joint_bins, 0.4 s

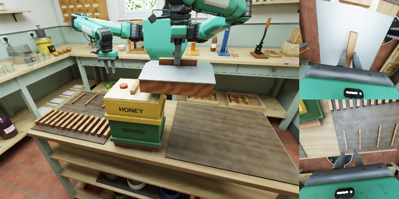R joints 115 56 -113 119 -78 82 55, 501 -266 263, 0 0 -100, 7 -100 0, 28. L joints 112 22 -99 63 -72 99 -46, 716 160 416, 0 0 -100, -100 -6 0, 20. Torso joints 663. Camera 1273 218 587, -81 -25 -52, -28 96 -4

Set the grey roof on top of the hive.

128 128 128 128 128 128 128 66 124 86 130 95 131 128 139 0 128
